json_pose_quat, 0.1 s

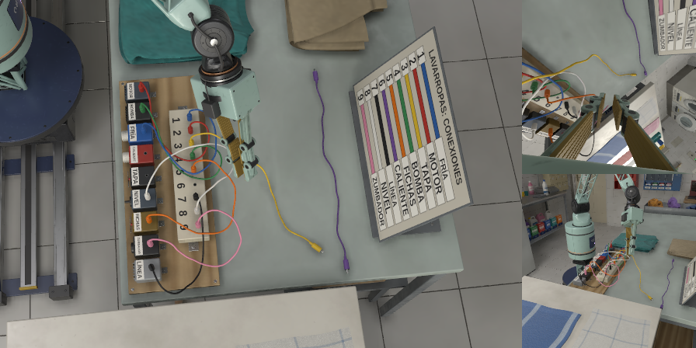R 728 -678 178, 15 -57 -81, 68 -54 50, 20. Base. Camera 644 -1233 1686, 7 33 -94, 99 -11 4
{"arm": {"position": [0.728, -0.678, 0.178], "rotation": [0.306, 0.875, 0.372, -0.046], "gripper": 0.020}, "base": [0.000, 0.000, 0.000]}

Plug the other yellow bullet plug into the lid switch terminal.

{"arm": {"position": [0.745, -0.694, 0.177], "rotation": [0.344, 0.832, 0.428, -0.079]}}
